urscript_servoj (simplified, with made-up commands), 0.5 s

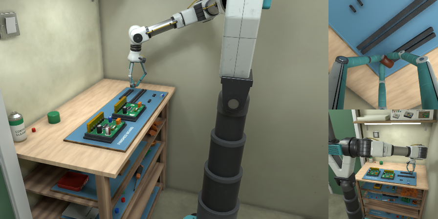R joints 65 66 -88 89 76 -67 2, 552 -509 52, 6 -3 -100, 91 40 5, 15, tips 0 -12 197, 15 7 199, -13 4 198. Torso joints 481. Base. Camera 17 828 567, 23 -88 -42, -96 -27 3
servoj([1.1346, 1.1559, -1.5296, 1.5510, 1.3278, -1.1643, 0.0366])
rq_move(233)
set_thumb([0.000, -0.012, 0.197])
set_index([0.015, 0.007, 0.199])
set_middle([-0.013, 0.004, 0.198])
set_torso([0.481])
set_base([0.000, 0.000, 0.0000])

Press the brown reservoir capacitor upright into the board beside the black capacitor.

servoj([1.1812, 0.9983, -1.5613, 1.5742, 1.3131, -1.2398, -0.5539])
rq_move(255)
set_thumb([0.000, -0.008, 0.196])
set_index([0.002, 0.001, 0.195])
set_middle([-0.002, 0.003, 0.195])
set_base([0.000, 0.000, 0.0002])
